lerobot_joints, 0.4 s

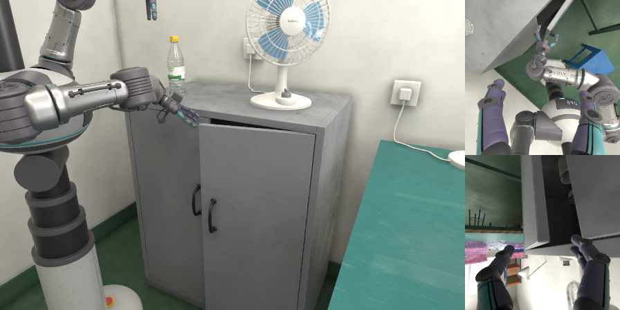R joints 95 -24 77 66 -132 -93 18, 396 117 401, 79 -20 -58, 26 97 2, 67, tips 0 -40 96, 8 38 97, -8 38 97. L joints 164 -2 13 49 -2 -115 102, 299 131 694, 0 0 -100, 0 -100 0, 83, tips 0 50 96, 8 -49 97, -8 -49 97. Torso joints 229. Camera 231 -818 677, 27 88 -38, 96 -29 0
{"right_j1.pos": 95.3, "right_j2.pos": -23.6, "right_j3.pos": 76.8, "right_j4.pos": 66.4, "right_j5.pos": -131.9, "right_j6.pos": -92.9, "right_j7.pos": 18.3, "right_grip.pos": 80, "right_thumb_x.pos": 0.0, "right_thumb_y.pos": -39.5, "right_thumb_z.pos": 96.0, "right_index_x.pos": 7.6, "right_index_y.pos": 38.4, "right_index_z.pos": 96.9, "right_middle_x.pos": -7.6, "right_middle_y.pos": 38.4, "right_middle_z.pos": 96.9, "left_j1.pos": 163.5, "left_j2.pos": -2.2, "left_j3.pos": 12.6, "left_j4.pos": 48.9, "left_j5.pos": -1.6, "left_j6.pos": -114.5, "left_j7.pos": 102.0, "left_grip.pos": 100, "left_thumb_x.pos": 0.0, "left_thumb_y.pos": 50.0, "left_thumb_z.pos": 96.0, "left_index_x.pos": 7.6, "left_index_y.pos": -49.3, "left_index_z.pos": 96.7, "left_middle_x.pos": -7.6, "left_middle_y.pos": -49.3, "left_middle_z.pos": 96.7, "t1.pos": 229.3}

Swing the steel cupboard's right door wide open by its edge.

{"right_j1.pos": 87.1, "right_j2.pos": -23.6, "right_j3.pos": 77.7, "right_j4.pos": 55.2, "right_j5.pos": -141.1, "right_j6.pos": -86.4, "right_j7.pos": 11.6, "right_grip.pos": 80, "right_thumb_x.pos": 0.0, "right_thumb_y.pos": -39.7, "right_thumb_z.pos": 96.5, "right_index_x.pos": 7.6, "right_index_y.pos": 38.7, "right_index_z.pos": 96.8, "right_middle_x.pos": -7.6, "right_middle_y.pos": 38.7, "right_middle_z.pos": 96.8, "left_j1.pos": 162.8, "left_j2.pos": -2.4, "left_j3.pos": 12.5, "left_j4.pos": 46.9, "left_j5.pos": -1.7, "left_j6.pos": -115.8, "left_j7.pos": 102.0, "left_grip.pos": 100, "left_thumb_x.pos": 0.0, "left_thumb_y.pos": 50.0, "left_thumb_z.pos": 96.0, "left_index_x.pos": 7.6, "left_index_y.pos": -49.3, "left_index_z.pos": 96.7, "left_middle_x.pos": -7.6, "left_middle_y.pos": -49.3, "left_middle_z.pos": 96.7, "t1.pos": 226.2}
